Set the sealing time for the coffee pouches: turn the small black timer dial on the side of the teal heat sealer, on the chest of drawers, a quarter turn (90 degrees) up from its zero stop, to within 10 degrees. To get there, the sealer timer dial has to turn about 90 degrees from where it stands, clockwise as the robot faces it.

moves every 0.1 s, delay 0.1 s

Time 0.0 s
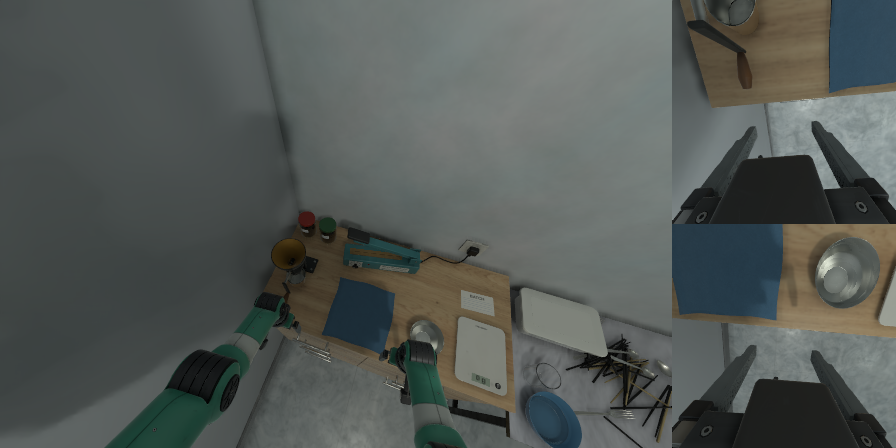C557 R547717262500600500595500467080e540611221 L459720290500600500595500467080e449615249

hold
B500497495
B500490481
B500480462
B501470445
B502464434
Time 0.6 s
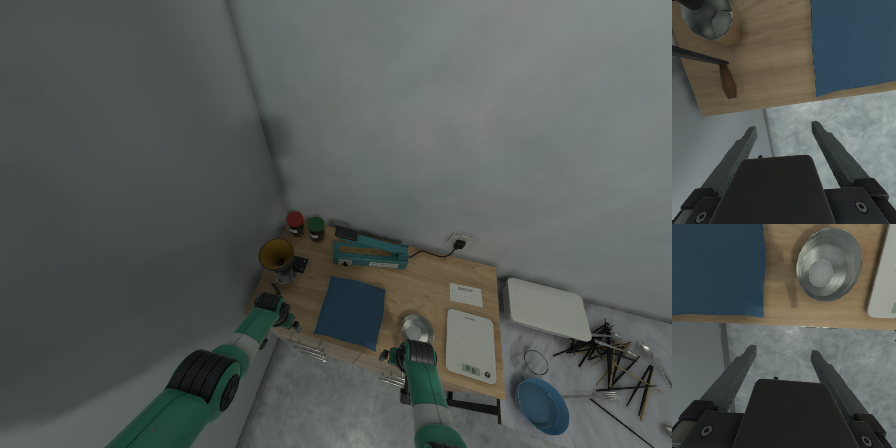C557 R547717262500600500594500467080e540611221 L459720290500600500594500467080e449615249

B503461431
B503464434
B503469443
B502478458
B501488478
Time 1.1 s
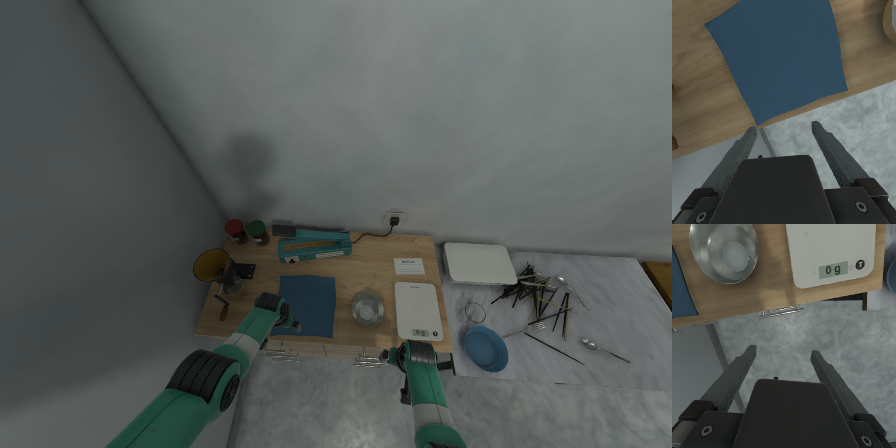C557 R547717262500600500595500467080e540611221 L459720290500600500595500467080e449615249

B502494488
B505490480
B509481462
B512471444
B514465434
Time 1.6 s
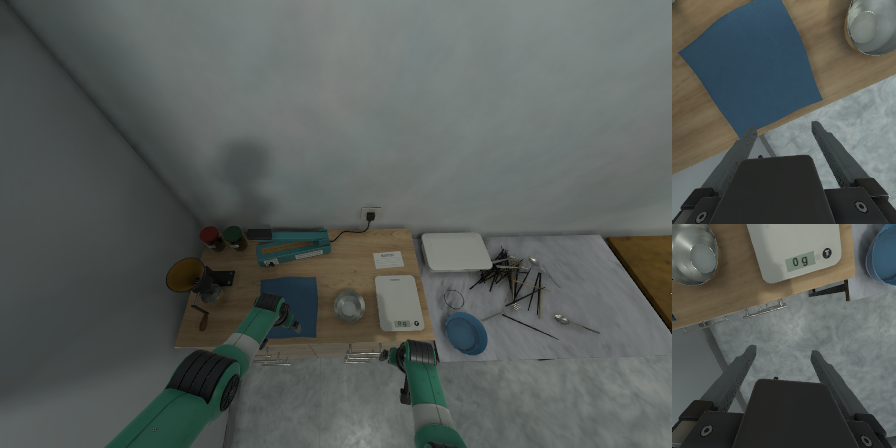C557 R547717262500600500594500467080e538611222 L459720290500600500594500467080e446615248

B515463431
B514466436
B511473447
B507482464
B503492483
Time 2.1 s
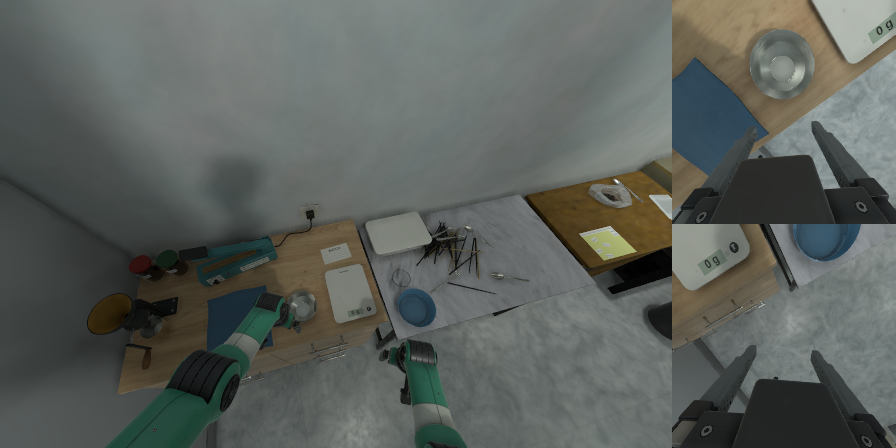C557 R547717262500600500595500467080e540611221 L459720290500600500595500467080e449615249

hold
hold
hold
hold
hold
L496499507503497498460
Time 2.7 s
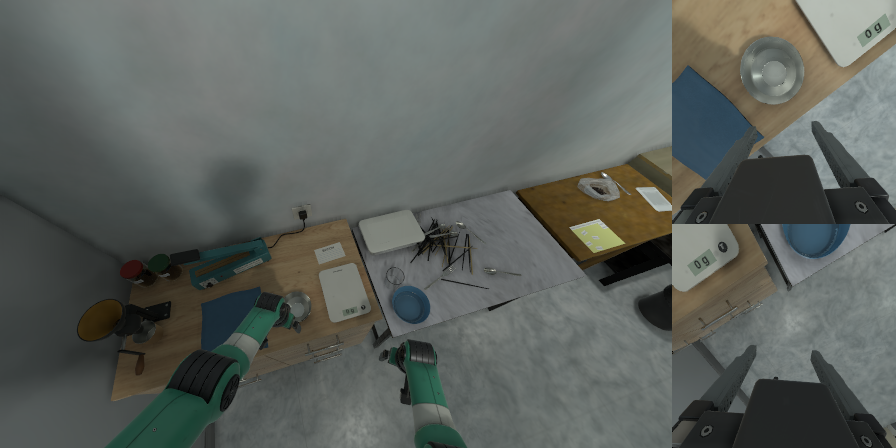C557 R547717262500600500595500467080e540611221 L459720290500600500595500467080e449615249

L492498515506494496500
L485496524511490494500
L480493531514486492500
L475488534517484491500
L471483534518483491500
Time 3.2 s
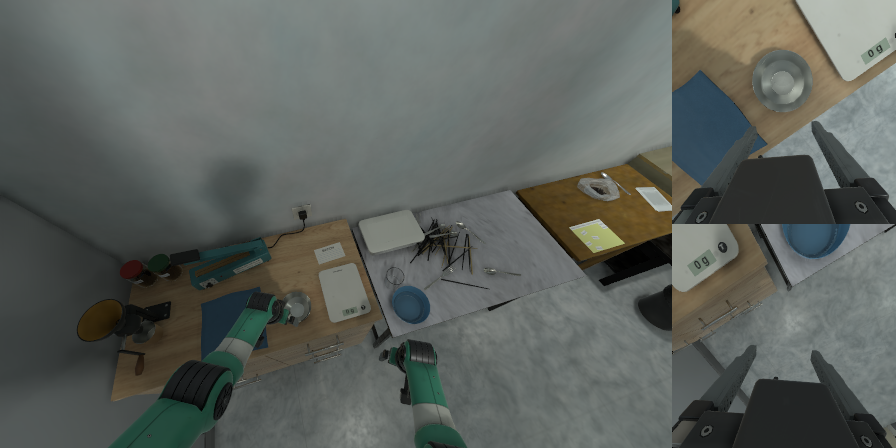C557 R547717262500600500595500467080e540611221 L455719297506599510597497477080e443620243

L467478532519484491500
L464474529519484492500
L462469526520484492500
L460465522520484493500
L458460519520484494500
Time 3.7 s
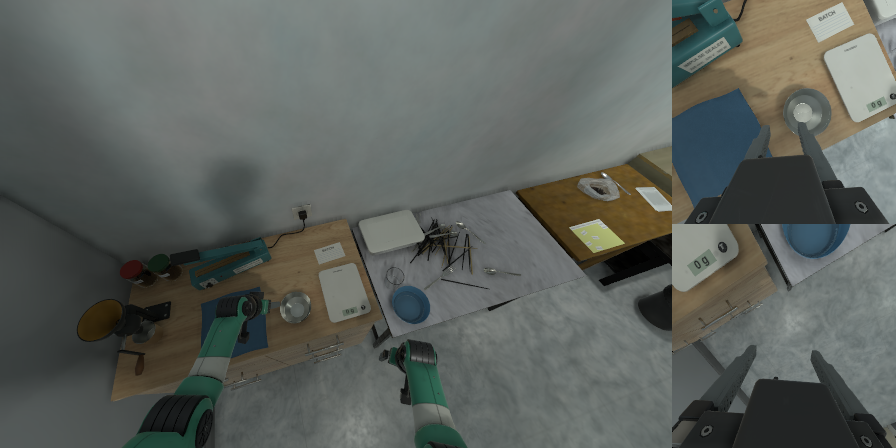C557 R547717262500600500595500467080e540611221 L443711308512594533599489495040e437626233

L456457516520484494500
L454453513520483494500
L451451510520483495500
L449448507521483496500
L447447505521483496500
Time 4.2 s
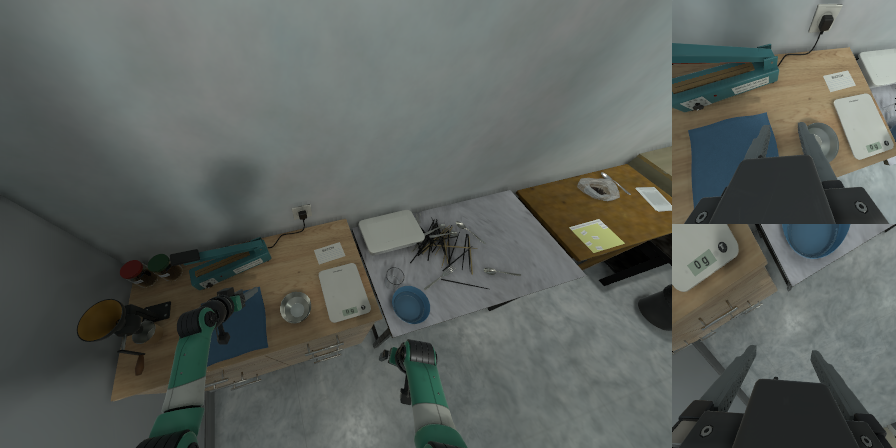C557 R547717262500600500595500467080e540611221 L425693314508579561597479514040e433631218

L445446502521483496500
L443446501520483497500
L439448499519483497500
L436451499518482497500
L432457499517482497500
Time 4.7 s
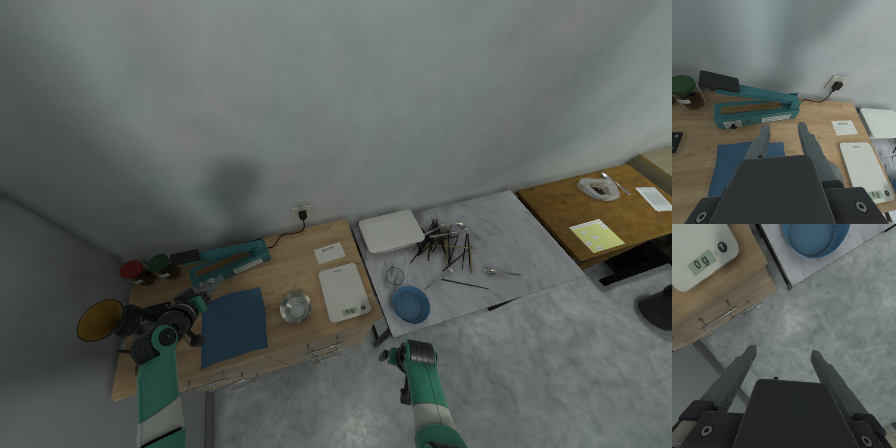C557 R547717262500600500595500467080e540611221 L404673315496560580591469528040e432632211

L430465500515482496500
L434475501512484496500
L443484502509486497500
L461492502
L479497501503494499500
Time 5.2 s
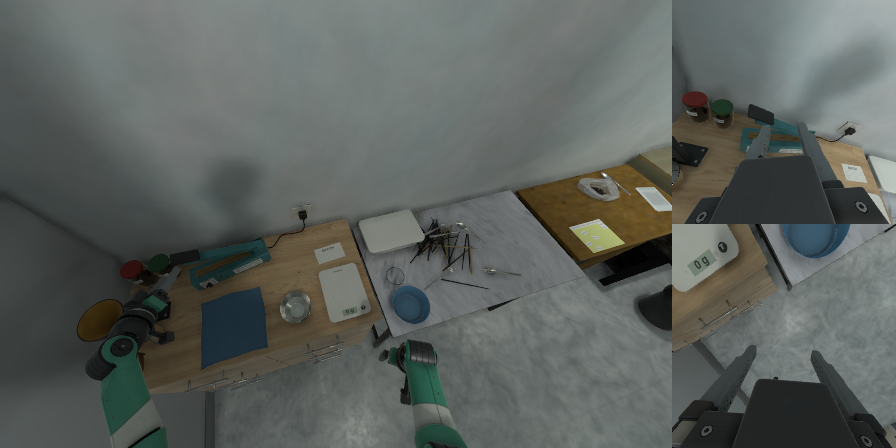C557 R547717262500600500595500467080e540611221 L381662315482547586583459539040e428631213

hold
L498500500
hold
hold
R500501500 L500501500
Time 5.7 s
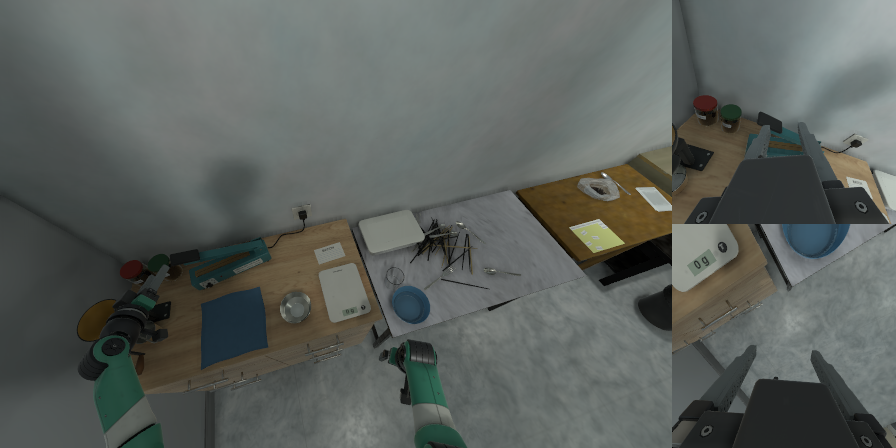C557 R547717262500600500595500467080e540611221 L376661315478545587580458542040e427631214

R500504500e500504500 L500504500e500504500
R500509500e500509500 L500508500e500509500
R500514500e500515500 L500514500e500515500
R500520500e500521500 L500519500e500520500
R500526500e500524500 L500525500e500525500
R500531500e500528500 L500531500e500529500
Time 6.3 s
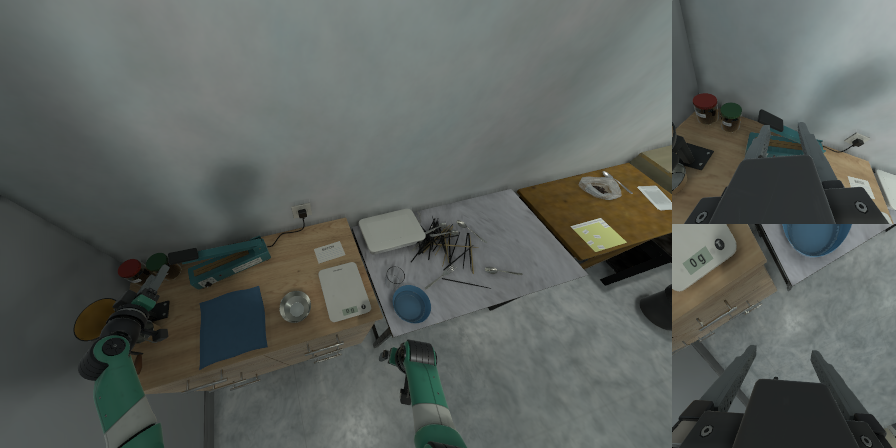C557 R547717262500600500595500467080e540611221 L376661315478545587580458542040e427631214

R500536501e500531500 L500536500e499531500
R500538501e500533499 L500538500e499532501
R500537501e500534498 L500537500e499532501
R500535501e500533499 L500534500e500532500
R500535502e500533499 L500533500e500532500
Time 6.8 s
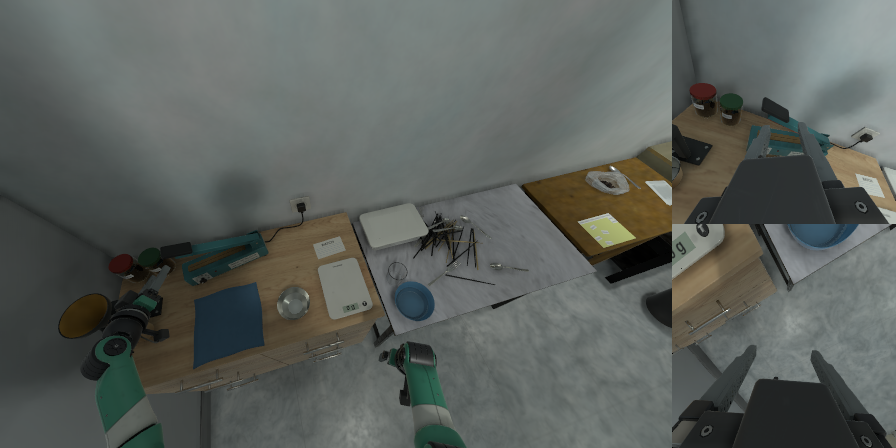C557 R547718262500600501595500467080e540613221 L376662315478545587580458542040e427632214

R500534502e500532500 L500532500e500532500
R500534502e500532500 L500533500e500532500
R501534501e500532500 L500533500e500532500
R501534501e500532500 L500533500e500532500
R501534501e500533499 L500533500e500532500
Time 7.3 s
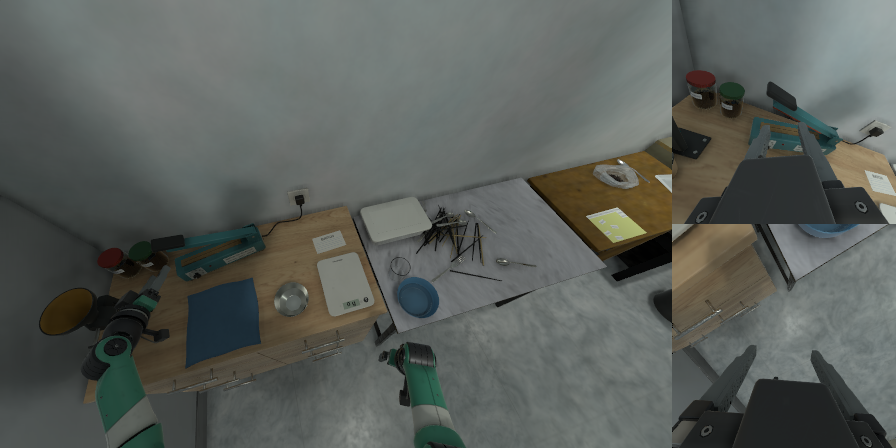C557 R547718262500600501595500467080e540613221 L376662315478545587580458542040e427632214

R500534501e500533499 L500533500e500532500
R500534502e500533499 L500533500e500532500
R500534501e500532500 L500533500e500532500
R500534501e500532500 L500532500e500532500
R500535501e500533499 L500533500e500532500
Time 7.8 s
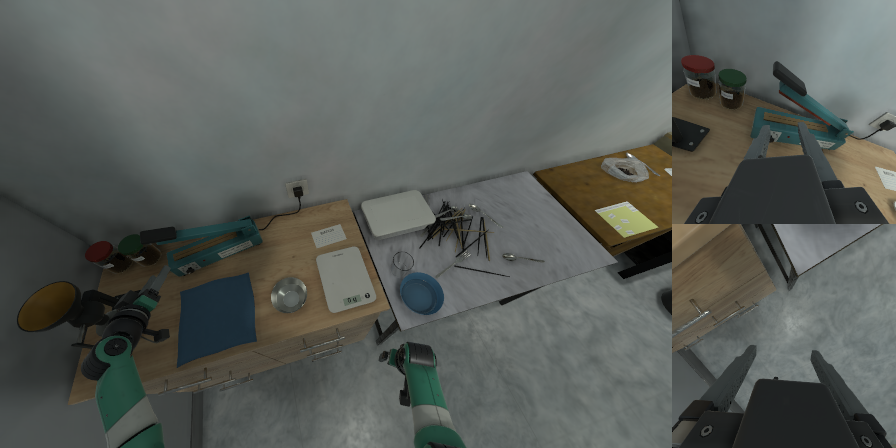C557 R547718262500600501595500467080e540612221 L376662315478545587580458542040e427631214

R500534502e500533499 L500532500e500532500
R500535501e500533499 L500533500e500532500
R500534502e500532500 L500533500e500532500
R500534501e500532500 L500533500e500532500
R500533502e500532500 L500533500e500532500
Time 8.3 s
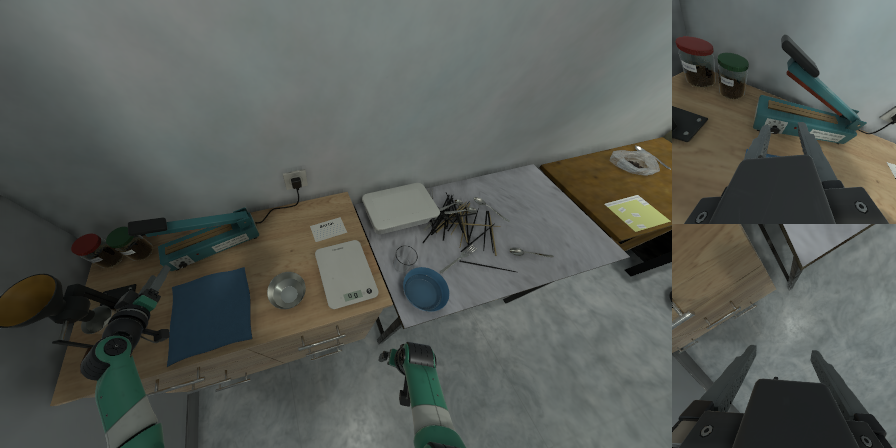C557 R547718262500600501595500467080e540613221 L376662315478545587580458542040e427632214

R500534501e500532500 L500532500e500532500
R501534501e500532500 L500532500e500532500
R501532501e500532500 L500531500e500532500
R501529501e500532500 L500528500e500532500
R500523501e500528500 L500523500e500527500
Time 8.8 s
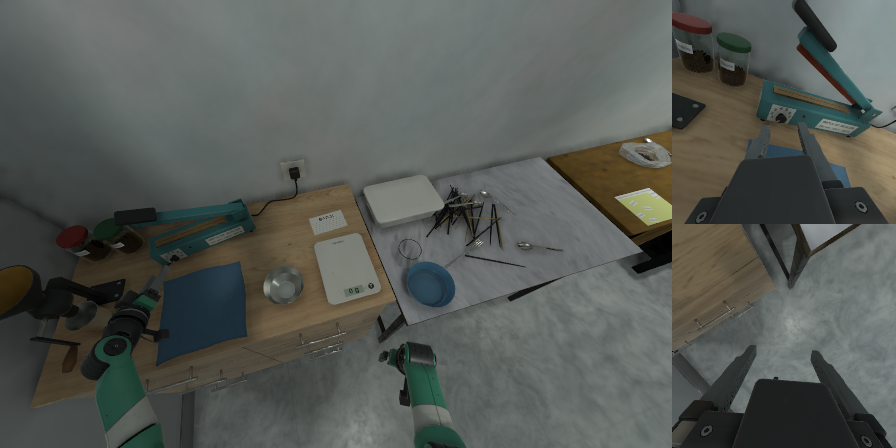C557 R547718262500600501595500467080e540613221 L376662315478545587580458542040e427632214

R500517501e500520500 L500516500e500520500
R500510501e500512500 L500510500e500512500
hold
hold
R500501499
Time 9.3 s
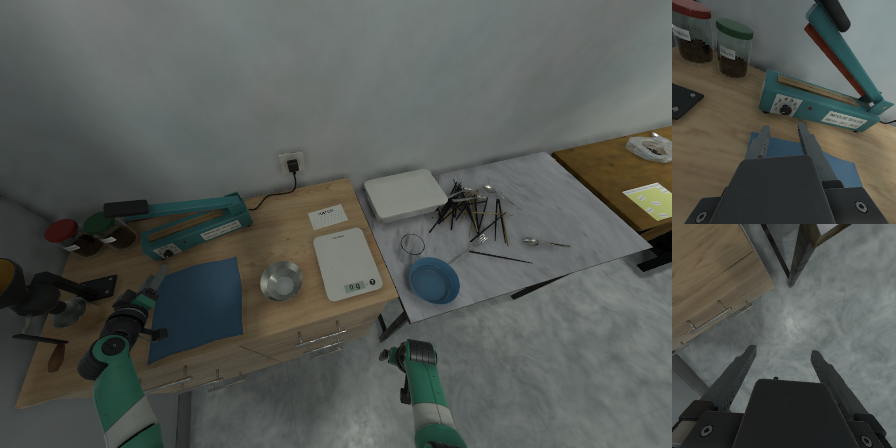C557 R547717263500600500595500467080e540611221 L376661315478545587580458542040e427631214

hold
hold
hold
L500501502500500499500
L497505513503501493500
L494509527507501486500
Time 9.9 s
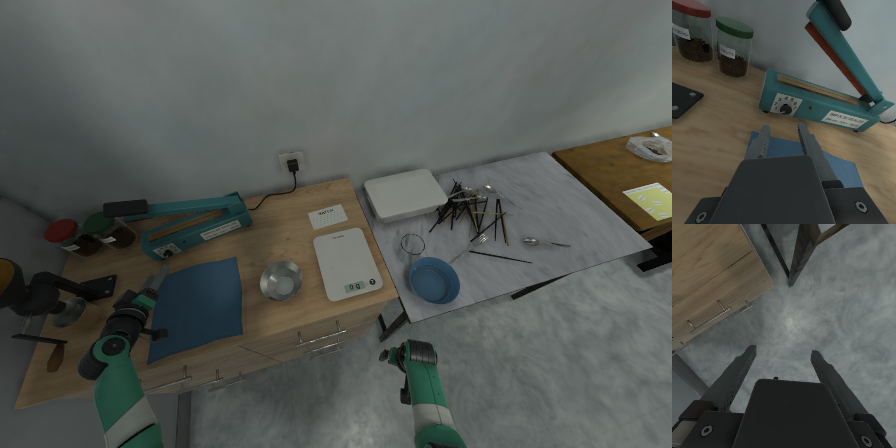C557 R547717262500600500595500467080e540612221 L376661316479545587580456542040e426631215

L491514538510501481500
Re500498502 L491517543511500479500
L492516537509500481500
R500500500 L494513528507499485500
L496508518505499490500
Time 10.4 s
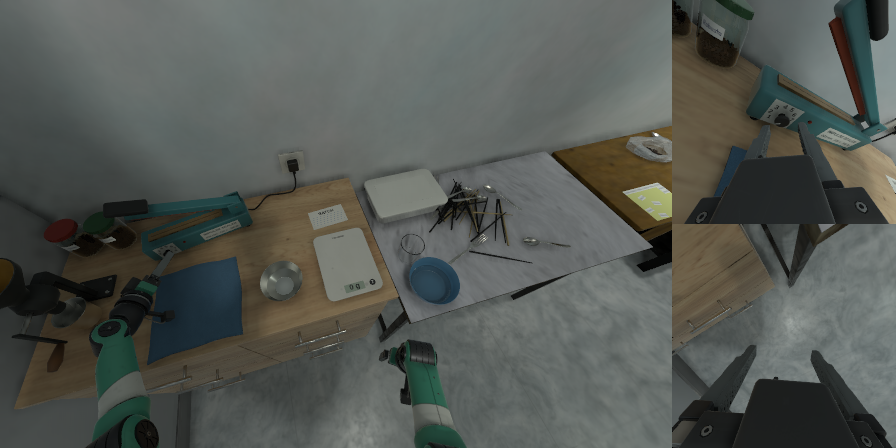C557 R547717263500600500595500467080e540611221 L373666330490537592567434534040e415624228

L497505510503499494500
L499503506
hold
L500501502500500499500
hold
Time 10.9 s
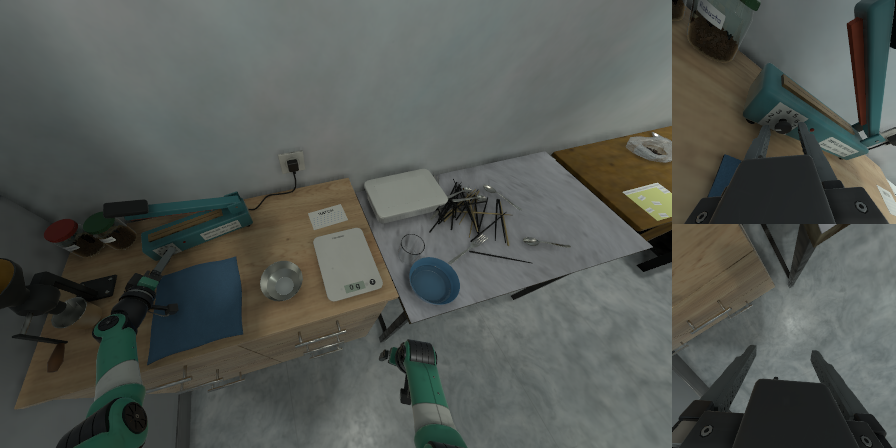C557 R547717262500600500595500467080e540611221 L372668333491535593563429533040e412622231

hold
L500501500500500500460
hold
hold
hold
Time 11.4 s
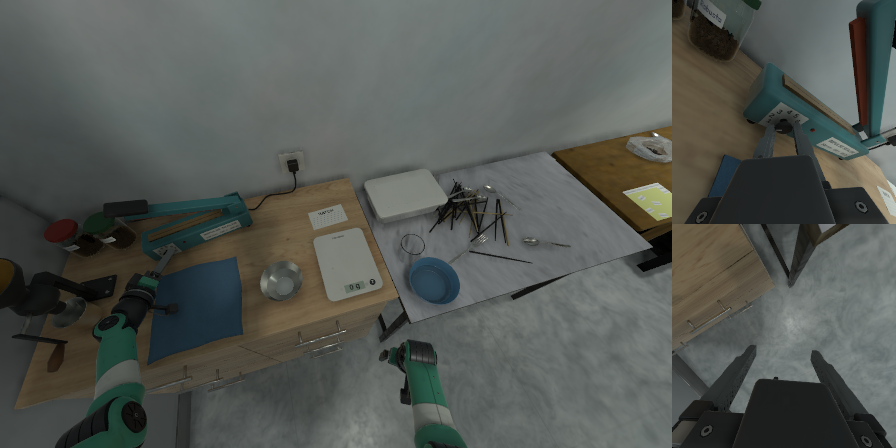C557 R547717262500600500595500467080e540611221 L372668333491535593563429533025e412622232

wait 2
L500499500498500504500
L500500500495501509500
L500500500492501515500
L500500500490500520500
L500500500489500522500
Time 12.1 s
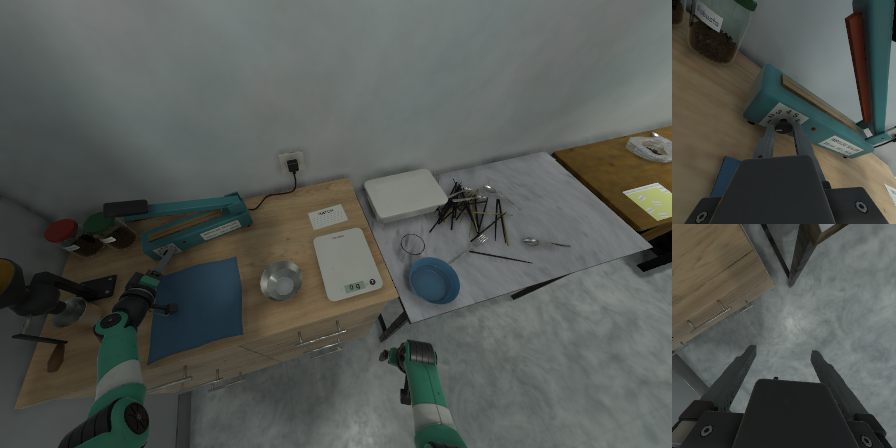C557 R547717262500600500595500467080e540611221 L372668333488539591569437536025e414623231

L500500500489500524500
L500500500489500524500
L500500500488500524500
L500500500488501524500
L500500500488501524500
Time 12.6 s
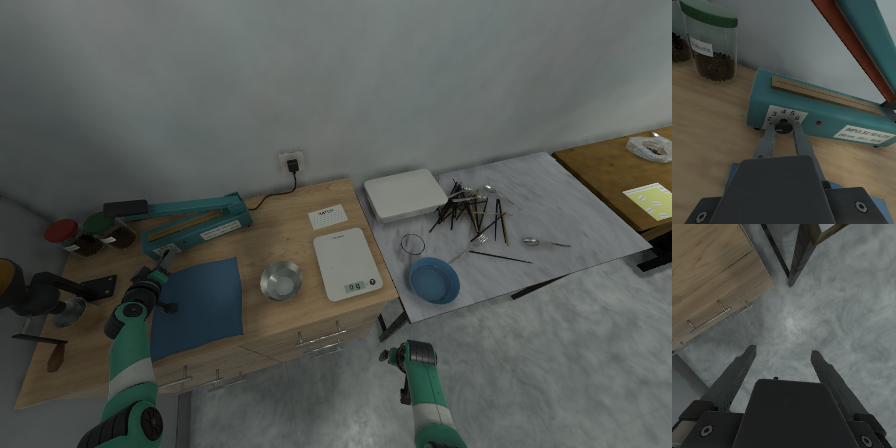C557 R547717262500600500595500467080e540611221 L372668333476547585582464543025e419624230

L500500500488501524500
L500500500488501524500
L500500500488501524500
L500500500488501524500
L500500500488501524500
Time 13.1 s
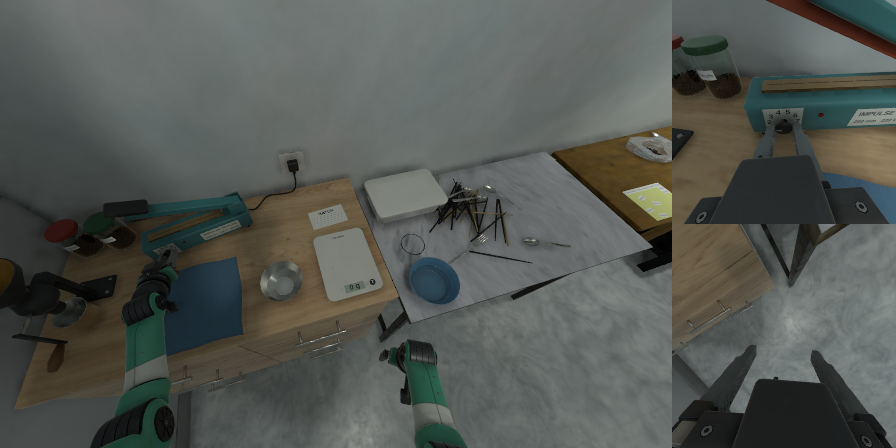C557 R547717262500600500595500467080e540611221 L371668333459550576588501547025e423625232

L500500500488501524500
L500500500488501524500
L500500500487501524500
L500500500487501524500
L500500500487501524500
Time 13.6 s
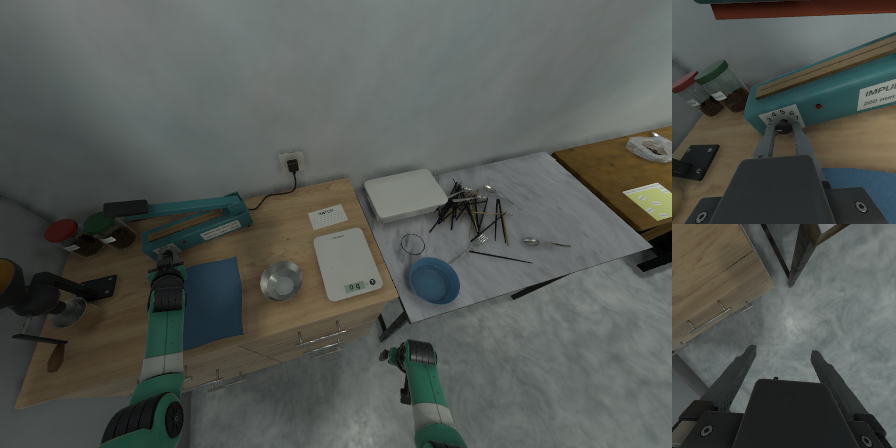C557 R547717262500600500595500467080e540611221 L371668333444546569582536544025e426624235

L500500500487501524500
L500500500487501524500
L500500500488501521500
L500500500490501518500
L501500500493501512500
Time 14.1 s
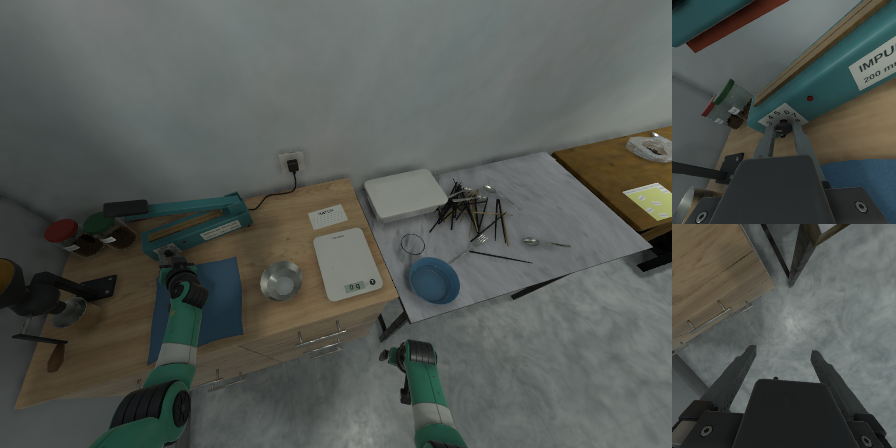C557 R547717262500600500595500467080e540611221 L371668332431537562567565536025e428622240

hold
hold
hold
hold
hold
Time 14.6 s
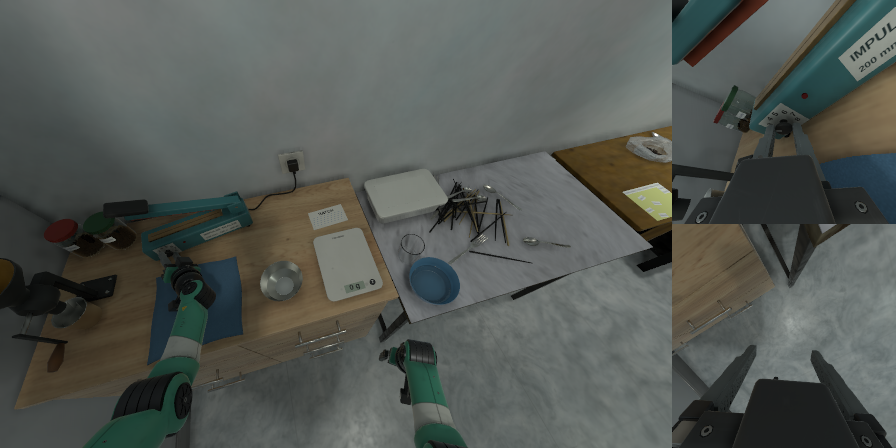C557 R547717262500600500595500467080e540611221 L371668332428534561561572533025e428621241

L501501500499501500515
hold
hold
hold
hold
hold
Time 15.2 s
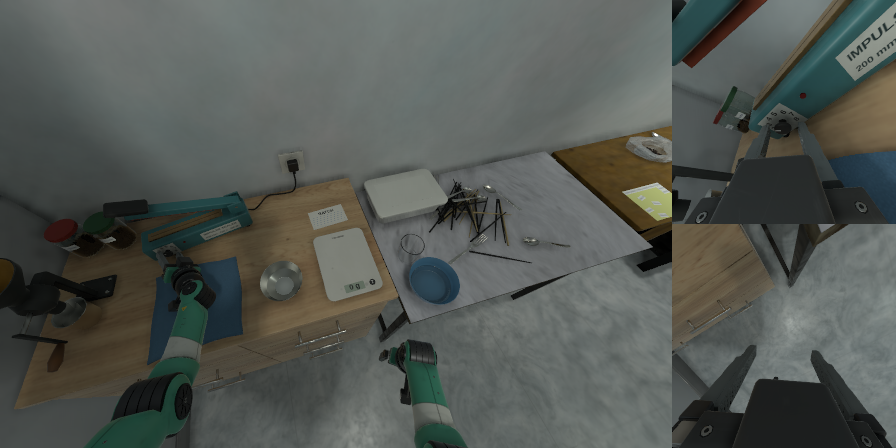C557 R547717262500600500595500467080e540611221 L371668332429534561562572531040e428621241

L504498496
L511495488
L522490477500500500516
L533486466
L539484460500500500536
L540483460
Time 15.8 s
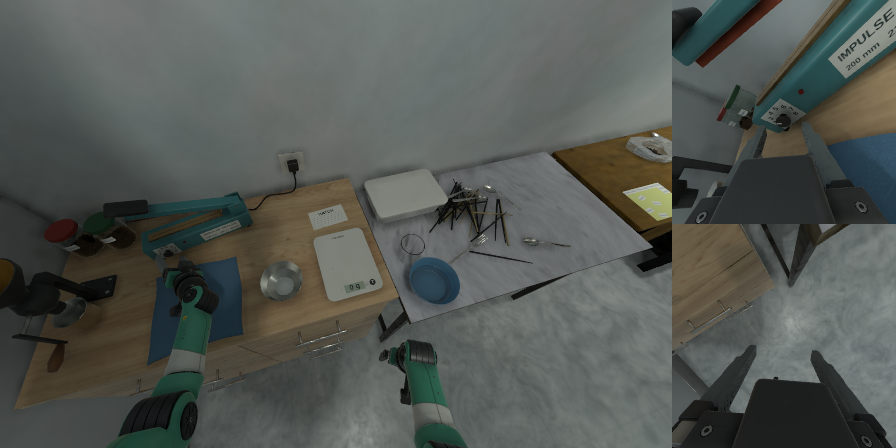C557 R547717262500600500595500467080e540611221 L378665326429535561562572531063e433627229

L532486467
L520491479
L509495490
hold
hold
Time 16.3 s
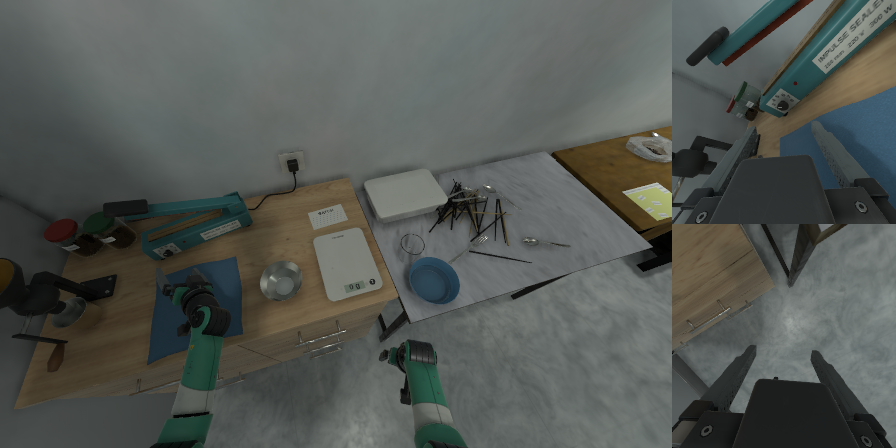C557 R547717262500600500595500467080e540611221 L387661316429535561562572531080e436631219

hold
hold
hold
hold
hold
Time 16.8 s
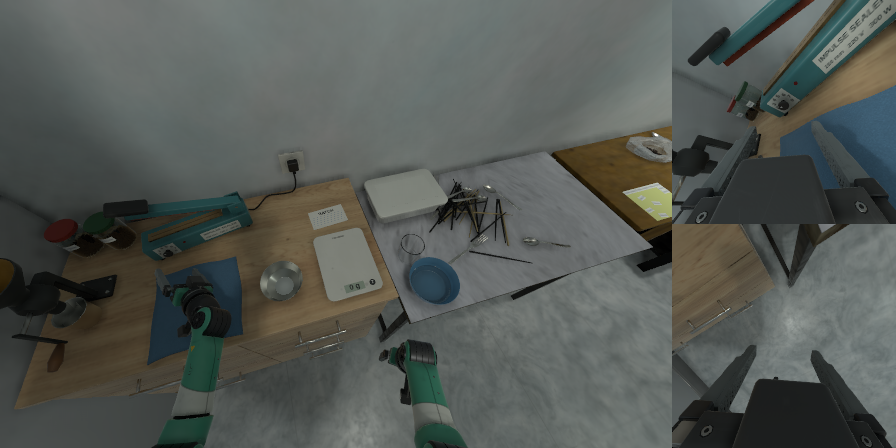C557 R547717262500600500595500467080e540611221 L388661316429535561562572531080e436631218

hold
hold
hold
hold
hold
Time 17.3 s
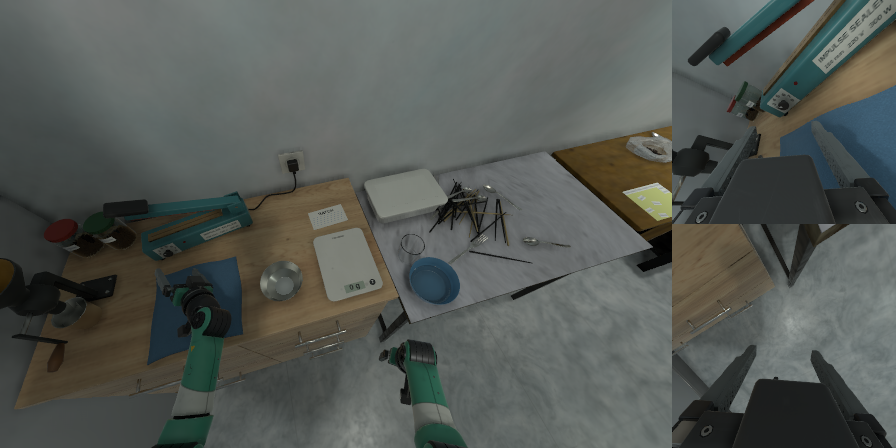C557 R547717262500600500595500467080e540611221 L388661316429535561562572531080e436631218

done
